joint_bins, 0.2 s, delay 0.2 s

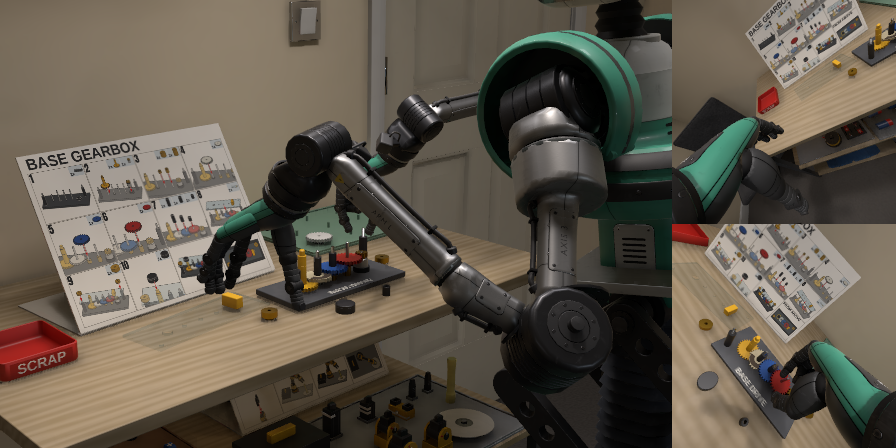R joints 86 33 -90 113 42 -77 76, 488 -3 119, -1 0 -100, 99 16 -1, 13, tips 15 27 124, 15 67 125, 7 43 74, -10 40 66, -21 39 59. L joints -21 33 58 134 63 -91 -8, 315 456 174, 0 0 -100, -100 0 0, 96, tips 15 12 123, 21 -106 124, 4 -106 125, -13 -107 122, -28 -104 102. Torso joints 232. Base. Camera -413 1284 580, 57 -77 -28, -80 -59 0

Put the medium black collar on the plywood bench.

122 125 126 120 122 134 128 34 128 128 128 128 128 128 128 128 128 128 128 128 128 128 128 128 128 128 128 128 128 128 255 128 128 128 128 128 128 128 128 128 128 128 128 128 128 128 128 128 128 128
